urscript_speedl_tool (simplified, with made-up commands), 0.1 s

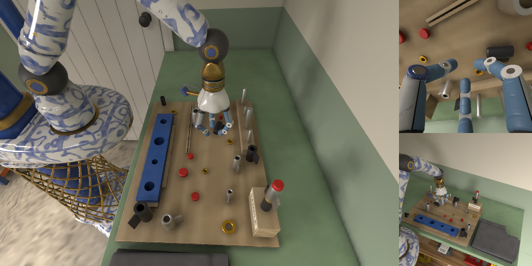R 23 469 411, 1 99 -12, 83 6 55, 31, tips 0 -23 147, 20 12 147, -21 12 146. Base. Camera 1402, -3 76 65, 100 4 0

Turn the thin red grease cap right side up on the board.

speedl(in_tool([0.056, 0.079, -0.013, 0.33, -0.41, -0.86]), a=5)
rq_move(222)
set_thumb([0.000, 0.055, -0.025])
set_index([-0.066, -0.042, -0.035])
set_middle([0.065, -0.040, -0.035])
set_base([0.000, 0.000, 0.00])
